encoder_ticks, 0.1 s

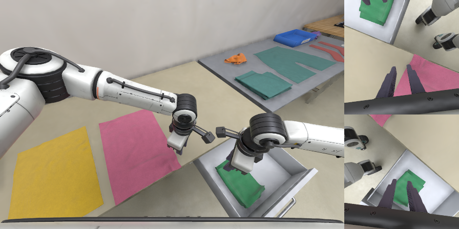R joints 63 59 -85 134 -115 88 15, 317 -220 874, 5 -3 -100, 86 -50 5, 30. L joints 91 5 -110 98 86 -69 -26, 380 -39 875, 5 -3 -100, -87 50 -5, 30. Torso joints 409. Base. Head 0 50. Camera 147 0 1373, 64 0 -77, 0 -100 0
2770,2721,1086,3573,742,3046,2221,30,3088,2109,801,3161,3024,1263,1747,30,409,0,0,2048,2049,2617

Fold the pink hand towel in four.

2770,2723,1086,3574,741,3044,2220,30,3088,2107,801,3160,3025,1262,1747,30,409,0,0,2101,2048,2617
